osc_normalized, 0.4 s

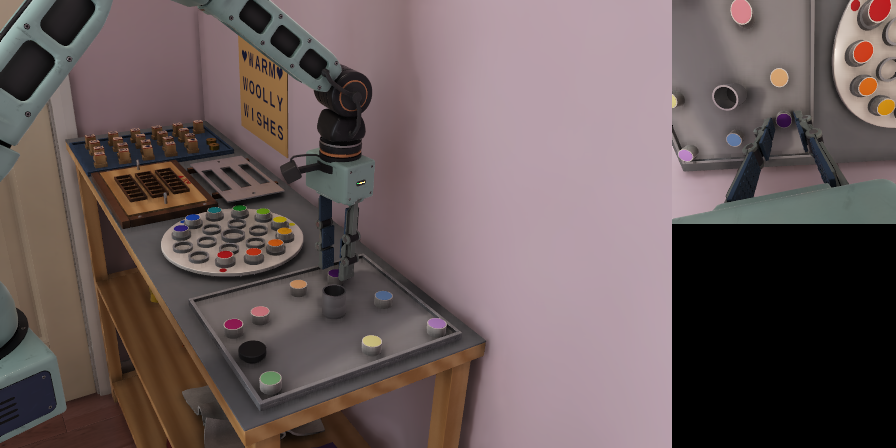R 564 -72 46, -1 0 -100, 6 100 0, 36. Camera -102 -724 568, 64 63 -44, 71 -70 3

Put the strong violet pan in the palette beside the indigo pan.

[0.002, -0.002, -0.051, 0.002, -0.001, 0.022, 0.76]
